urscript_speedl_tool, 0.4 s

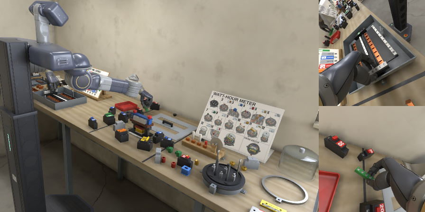R -46 609 1632, 0 100 0, 92 0 39, 8, tips 17 32 124, 23 56 125, 9 55 125, -10 43 56, -22 42 51. L -811 607 1815, -11 99 9, -77 -14 62, 20, tips 15 -30 124, 24 -65 125, 6 -65 125, -10 -40 66, -21 -39 60. Base. Camera 658, 3 34 94, 100 -9 0

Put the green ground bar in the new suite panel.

speedl(in_tool([0.000, 0.000, 0.000, 0.00, 0.00, 0.00]), a=5) # right
rq_move(255) # right
set_thumb([-0.005, -0.001, 0.000]) # right
set_index([0.000, 0.004, 0.004]) # right
set_middle([-0.001, -0.005, -0.001]) # right
set_ring([0.000, 0.000, 0.000]) # right
set_little([0.000, 0.000, 0.000]) # right
speedl(in_tool([0.000, 0.000, 0.000, 0.00, 0.00, 0.00]), a=5) # left
rq_move(206) # left
set_thumb([0.000, -0.008, 0.001]) # left
set_index([0.000, 0.008, 0.002]) # left
set_middle([0.000, 0.008, 0.002]) # left
set_ring([0.000, 0.000, 0.000]) # left
set_little([0.000, 0.000, 0.000]) # left
set_base([0.000, 0.000, 0.000])
